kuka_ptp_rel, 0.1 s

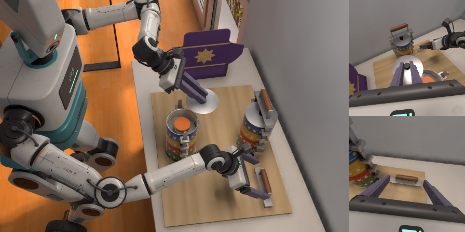R joints 73 21 -62 55 -129 54 19, 786 -174 93, 69 15 -71, 22 -98 0, 118. L joints 97 21 -77 105 -126 92 74, 569 23 256, 73 -8 -68, -11 -99 0, 20. Torso joints 278. Base. Camera 529 -725 1176, -4 58 -81, 99 10 2

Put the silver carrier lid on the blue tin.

L: PTP_REL {A1 0.65, A2 -0.67, A3 1.22, A4 0.95, A5 1.68, A6 -0.39, A7 -1.61}
L: GRIP(0.5)
